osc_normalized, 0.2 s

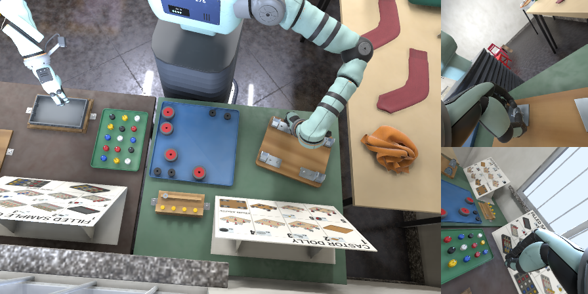R 469 -299 219, 14 10 -98, 81 57 17, 0, tips 12 34 104, 18 42 105, 4 41 105. L 295 418 32, 0 0 -100, 86 51 0, 6, tips 15 -25 91, 16 -50 91, 6 -37 53. Base. Camera 794 206 1065, -33 -2 -94, -22 97 6

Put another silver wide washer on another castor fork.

[0.000, 0.000, 0.000, 0.000, 0.000, 0.000, 1.00, 0.000, 0.000, 0.000, 0.000, 0.000, 0.000, 0.000, 0.000, 0.000, -0.003, 0.001, -0.030, 0.000, 0.000, 0.000, 1.00, 0.000, 0.000, 0.000, 0.000, 0.000, 0.000, 0.000, 0.000, 0.000, 0.000, 0.000, 0.000]
